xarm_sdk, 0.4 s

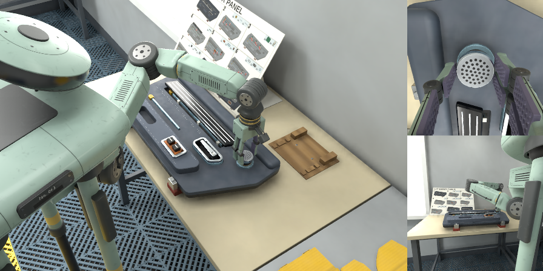R 608 -242 917, 0 0 -100, -95 32 0, 48. Base. Camera -223 -718 1903, 57 45 -69, 62 -79 0
arm.set_servo_cartesian([608.0, -241.8, 917.2, -179.8, -0.2, -108.9])
arm.set_gripper_position(342)
base.move(0.0, 0.0, 0.0)

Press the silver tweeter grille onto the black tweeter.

arm.set_servo_cartesian([606.6, -241.5, 907.9, -179.9, -0.1, -108.9])
arm.set_gripper_position(274)
